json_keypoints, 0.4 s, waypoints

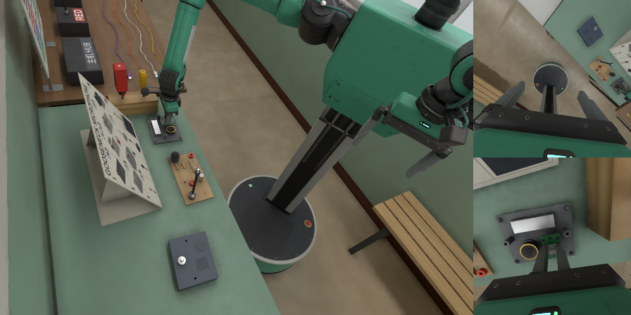R 255 -621 38, 0 0 -100, -57 -82 0, 17. L 421 52 536, 0 0 -100, 0 -100 0, 110. Base. Camera 919 -108 866, -63 -16 -76, -51 83 25
{"right": {"points": [255.2, -620.9, 158.0, 265.4, -605.9, 38.0, 244.4, -636.1, 38.1]}, "left": {"points": [421.5, 52.1, 655.6, 421.3, -12.8, 535.5, 421.2, 117.2, 535.7]}, "base": [0.0, 0.0, 0.000]}

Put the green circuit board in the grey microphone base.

{"right": {"points": [255.5, -621.0, 153.3, 260.9, -612.8, 33.3, 249.5, -629.3, 33.4]}, "left": {"points": [421.3, 52.0, 655.7, 421.1, -12.8, 535.5, 421.0, 117.2, 535.8]}, "base": [-0.1, 0.1, 0.000]}
